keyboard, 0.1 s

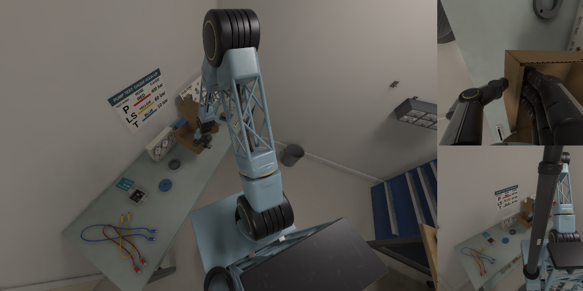R -112 830 630, -15 97 17, -79 -22 57, 3, tips 0 -14 174, 30 12 178, 0 12 178, -30 13 179. Base. Camera 987, 0 80 60, 100 0 0

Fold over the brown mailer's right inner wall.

> d14 s5 e4 x3
